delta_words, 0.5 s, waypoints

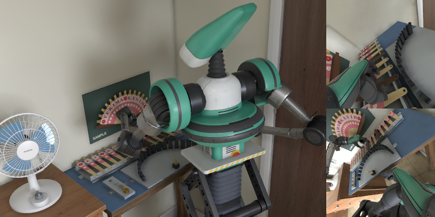R 176 907 1464, -79 23 -57, -39 53 75, 96, tips 15 -12 123, 21 106 124, 4 106 125, -13 107 122, -28 104 102. L -153 963 1690, 2 100 -2, -72 0 -70, 18, tips 17 -24 106, 17 -70 108, 7 -43 74, -10 -40 66, -22 -39 59. Base. Camera 1015, -2 42 91, 100 6 0

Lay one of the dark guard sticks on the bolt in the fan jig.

R right 0 tipaway 0i500500500r500500500 L left 19 down 18 away 19 tipaway 0 close 1t500500501i500500500m500500500r500500499l500500500
